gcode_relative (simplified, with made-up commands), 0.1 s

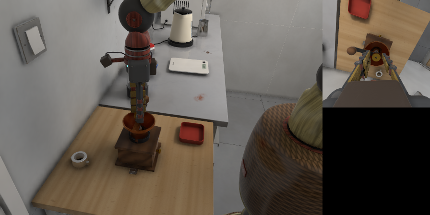R 566 20 181, -1 -1 -100, -26 97 0, 40. Camera 465 588 608, 5 -81 -58, -99 -9 4

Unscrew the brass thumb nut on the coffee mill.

G91 G1 X0.0 Y0.0 Z0.0 A0.0 B0.0 C0.0 S15.8
